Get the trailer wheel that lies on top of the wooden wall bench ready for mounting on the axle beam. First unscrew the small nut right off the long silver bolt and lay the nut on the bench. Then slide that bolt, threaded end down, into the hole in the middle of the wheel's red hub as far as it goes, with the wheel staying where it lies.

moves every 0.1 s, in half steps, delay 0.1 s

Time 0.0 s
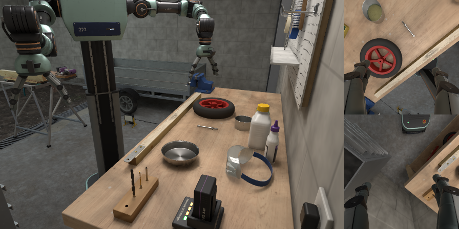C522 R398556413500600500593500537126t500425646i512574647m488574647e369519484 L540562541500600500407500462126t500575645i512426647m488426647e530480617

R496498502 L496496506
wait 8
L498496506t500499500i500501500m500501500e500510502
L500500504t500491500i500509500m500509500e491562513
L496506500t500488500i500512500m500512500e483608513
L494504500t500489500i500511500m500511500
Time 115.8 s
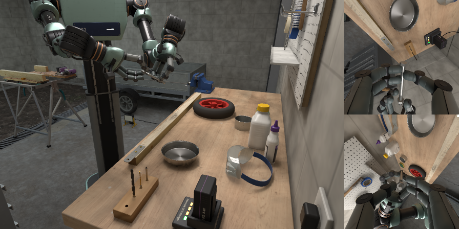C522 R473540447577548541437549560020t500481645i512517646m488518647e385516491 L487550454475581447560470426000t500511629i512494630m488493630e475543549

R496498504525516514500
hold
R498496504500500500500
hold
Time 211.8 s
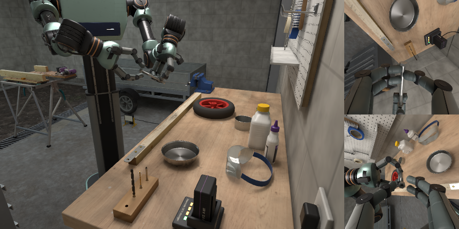C522 R470537446576551540462585465020t500481645i512518647m488518647e384517491 L487550454475581447560470426000t500511629i512493630m488493630e475543549

R498498504587558546500
R498496502587558544500
R498498504585556544500
R498498504585556544500
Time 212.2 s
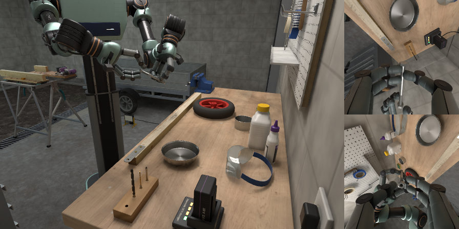C522 R470537446577551540436565541020t500481645i512518647m488518647e384517491 L487550454475581447560470426000t500511629i512493630m488493630e475543549

R498496504560540532500
R496496504525516514500
R496498504506504502500
R498498502
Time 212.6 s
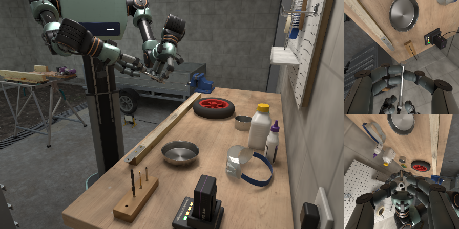C522 R470537446576551540440532573020t500481645i512518647m488518647e384517491 L487550454475581447560470426000t500511629i512493630m488493630e475543549

hold
Rt500501500i500498500m500498500
Rt500505500i500495500m500495500
R498498504498498500500m500495500
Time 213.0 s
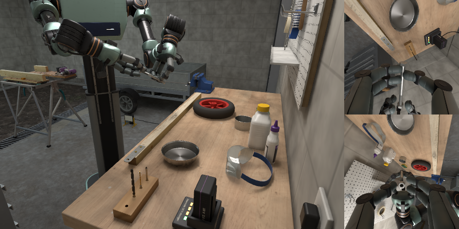C522 R470538445576551540440533573017t500482645i512517647m488517647e384516491 L487550454475581447560470426000t500511629i512493630m488493630e475543549

Rt500505500i500495500m500494500
R498496504498500498500t500505500i500495500m500494500
R498496504498500498500t500499500i500495500m500494500
R496498504498498498500i500495500m500494500
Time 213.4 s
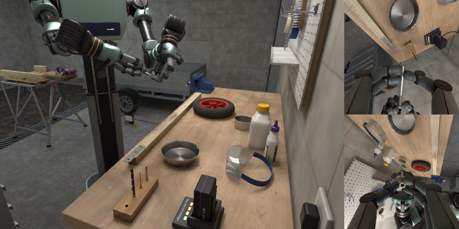C522 R470537445577551540440534572007t500487646i512511647m488510647e384516491 L487550455475581447560470426000t500511629i512494630m488493630e475543549

R496498504496498500500i500494500m500494500
R498498502496498500500t500504499i500498499m500498499
R498498502496496498500t500509497i500496497m500496497
R498496502492494495500t500513495i500495496m500494496
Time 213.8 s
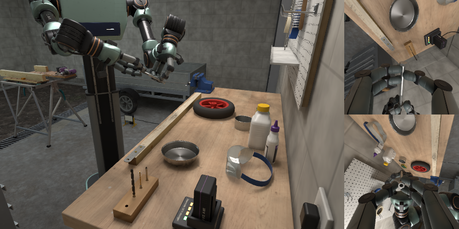C522 R470537445576551540439537570004t500486645i512508646m488506646e384516490 L487550454475581447560470426000t500511629i512493630m488493630e475543549

R496498504467480482500i500493497
R496498504436458466500
R496498504418446459500t500509497i500492497
R496496504415444456500
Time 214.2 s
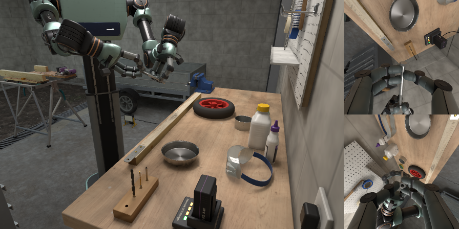C522 R470537445576551540437572529001t500489645i512508646m488506646e384516491 L487550454475581447560470426000t500511629i512493630m488493630e475543549

R496498504415444456500
R496498502415442454500
R496496502415442454500
R496496502415444454500
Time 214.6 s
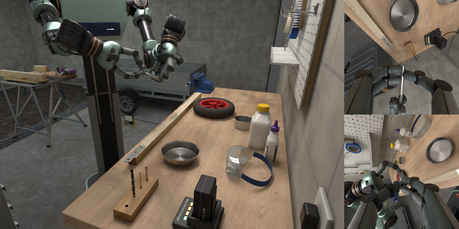C522 R470537445576551540469583454001t500489645i512508646m488506646e384516490 L487550454475581447560470426000t500511629i512493630m488493630e475543549

R496498504413444454500
R496498504413444456500
R498496504413442456500
R498496502413442454500
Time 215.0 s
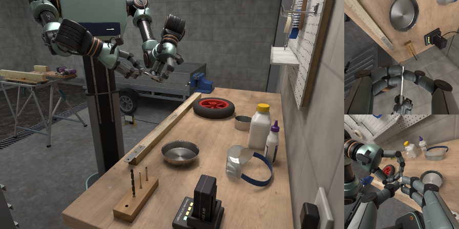C522 R470538446576551540522538410001t500489645i512508646m488506646e384516491 L487550454475581447560470426000t500511629i512493630m488494630e475543549

R498496502415442454500
R496498502415444456500
R496496502413442454500
R496496504415444454500
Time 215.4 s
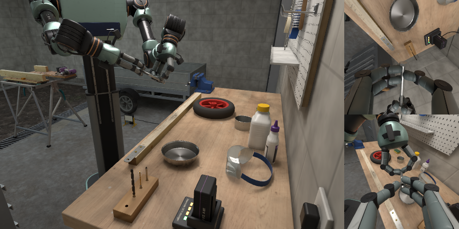C522 R470538445576551540560466428001t500489645i512508646m488506646e384516490 L487550454475581447560470426000t500511629i512493630m488494630e475543549

R498496504415444454500
R498498504415444456500
R498496504413442456500
R496496504415442456500
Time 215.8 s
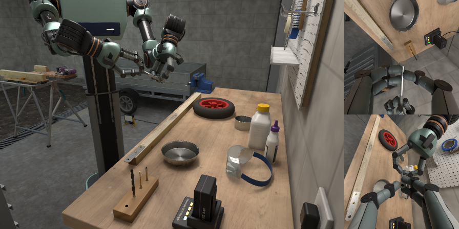C522 R470538445576551540557418494001t500489645i512508646m488506646e384516491 L487550455475581447560470426000t500511629i512493630m488494630e475543549

R496496504413442454500
R496498502415444454500
R496498504415444456500
R496496504413442456500
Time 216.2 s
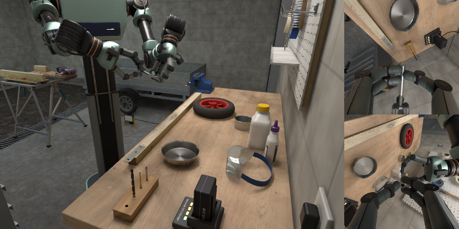C522 R470538445576551540516426565001t500489645i512508646m488506646e384516490 L487550454475581447560470426000t500511629i512494630m488493630e475543549

R498496504413442454500
R498498504415444454500
R496498504415444456500
R496498504430454465500
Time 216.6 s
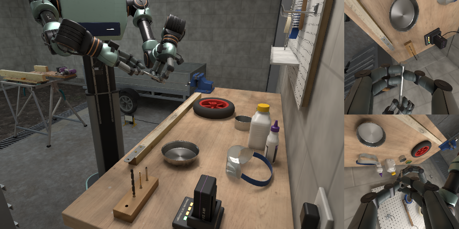C522 R470537445576551540463484591001t500489645i512508646m488506646e384516491 L487550455475581447560470426000t500511629i512494630m488493630e475543549

R498498504463476482500
R498498504t500510496m500496499
hold
R496498504500500500500
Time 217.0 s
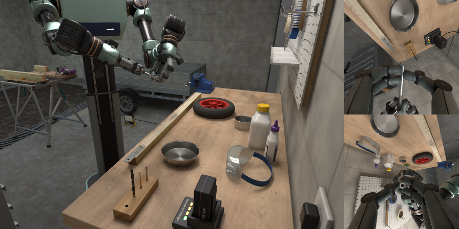C522 R470537445576551540453502588001t500489645i512508646m488506646e384516491 L487550455475581447560470426000t500511629i512494630m488493630e475543549

hold
Rt500506497i500495498m500497498
R496496502
R494494502
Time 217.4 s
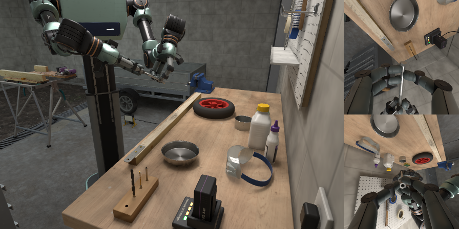C522 R470537445576551540453502588001t500489645i512508646m488506646e384516490 L487550455475581447560470426000t500511629i512494630m488493630e475543549

R494494502m500497499
R494496502
hold
hold
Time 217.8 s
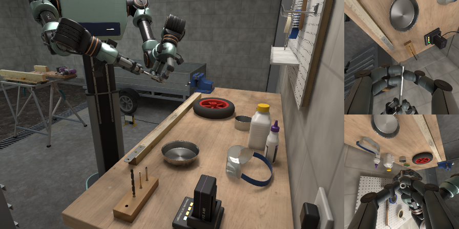C522 R469537445576551540453502588001t500489645i512508646m488507646e384516490 L487550454475581447560470426000t500511629i512493630m488493630e475543549

hold
R494494502
R488490499
R482488495
R476486492
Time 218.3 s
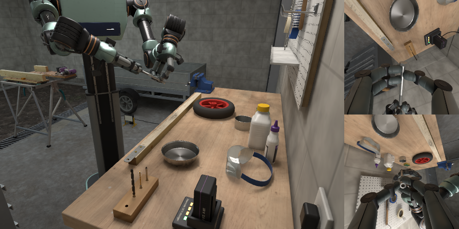C522 R467536444576551540453502588001t500489645i512508646m488507646e383516490 L487550454475581447560470426000t500511629i512493630m488493630e475543549

R473480490
R469486486502504500500
R466530470510528507500
R465576452519556513500
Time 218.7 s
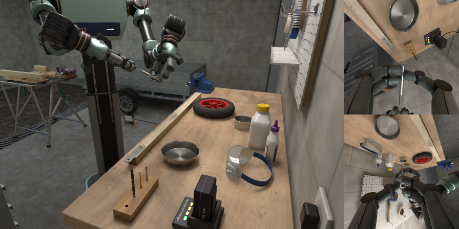C522 R461536439578552534461498592001t500489645i512508646m488507646e379519489 L487550454475581447560470426000t500511629i512493630m488493630e475543549

R463596446523570515500
R463598446523572515500
R461600447521574513500t500507497i500493497m500495498
R463596450519574513500t500509496m500494498
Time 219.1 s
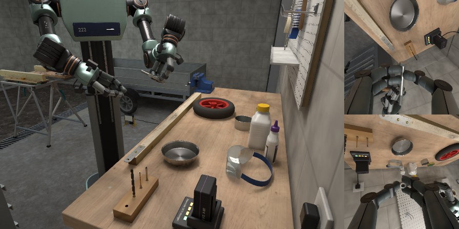C522 R453559425581558500515480597001t500489645i512508646m488507646e372534498 L487550454475581447560470426000t500511629i512493630m488493630e475543549

R463596452519576511500i500492497
R461600451519578511500m500494498
R459598453515576509500t500509496i500491496
R461592457514572507500
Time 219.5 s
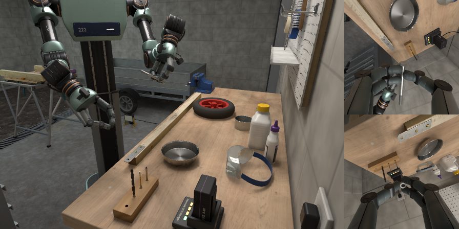C522 R445581413566567466566470569001t500489645i512508646m488506646e371541505 L487550455475581447560470426000t500511629i512493630m488493630e475543549

R475556476508546505500
R492514494
hold
Rt500506498i500494498m500496499
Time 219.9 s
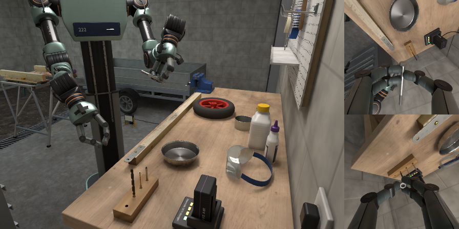C522 R441588409557569456579470554001t500489645i512508646m488506646e372541507 L487550454475581447560470426000t500511629i512493630m488493630e475543549

hold
hold
R500498502m500496498
R502498502500502500500
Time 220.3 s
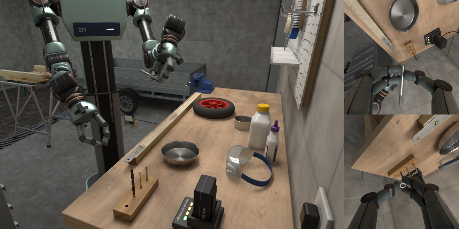C522 R441588409557569456579470554001t500489645i512508646m488506647e372541507 L487550454475581447560470426000t500511629i512493630m488493630e475543549

R500498502
R498498502500500500500
hold
hold
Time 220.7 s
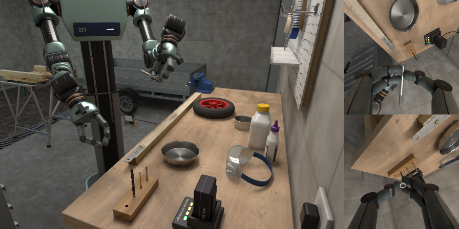C522 R442588409557569455579470553001t500489645i512508646m488506647e372541506 L487550454475581447560470426000t500511629i512493630m488493630e475543549

R498502504 L498502502
R498514504e500512494 L498514502e502514498
R498532502e500528494 L498532502e502532498
R500544502e500536494 L498544502e502542500
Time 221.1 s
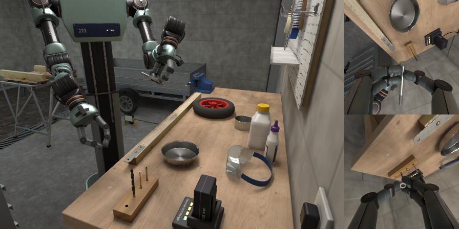C522 R441593409556570456579470553001t500489645i512508646m488506647e372545506 L487554455475581447560470426000t500511629i512493630m488493630e475546549

R500546502e500536494 L500548502e500542500
R500544502e500536494 L500544502e500540500
R498538502e500536494 L498538504e502538498
R498532504e500538496 L498532504e502536496
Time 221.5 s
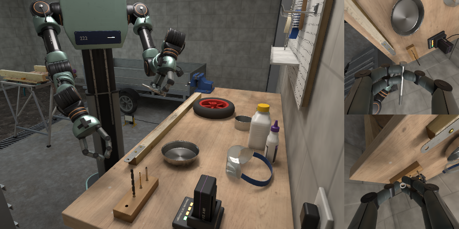C522 R442603409557569456579470553001t500489645i512508646m488506647e372553506 L487564454475581447560470426000t500511629i512493630m488493630e475556550

R498520504e500534498 L498520502e505530492
hold
hold
hold
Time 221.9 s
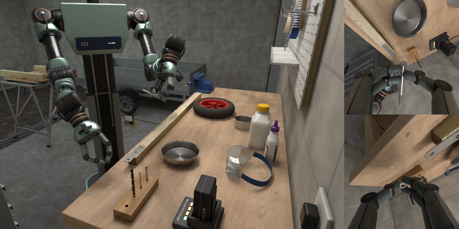C522 R442606409557569455579470553001t500489645i512508646m488506647e372558507 L487567454475581447560470426000t500511629i512493630m488493630e475560549

hold
R498498502
R500502500
R500514500
R502522500
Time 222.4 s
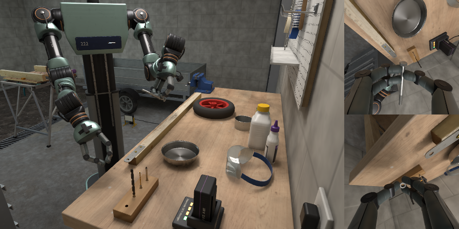C522 R442606409557569455579470553001t500489645i512508646m488506647e372558506 L487567454475581447560470426000t500511629i512493630m488493630e475560549

R502524498
R504524498
R504524498
R504524498
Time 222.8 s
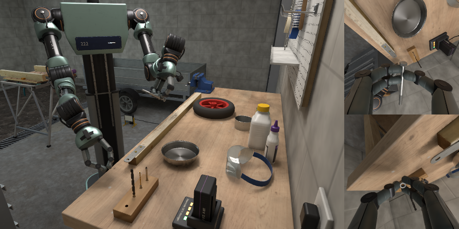C522 R443612408557569456579470553001t500489645i512508646m488506647e373555503 L487567454475581447560470426000t500511629i512493630m488493630e475560549

R502524498
R502524498
R504524500
R502518500
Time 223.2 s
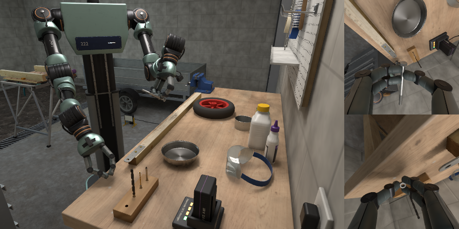C522 R444618407557569455579470553001t500489645i512508646m488506647e375551499 L487567454475581447560470426000t500511629i512493630m488493630e475560549

R498510502
R498502504
R498502506
hold
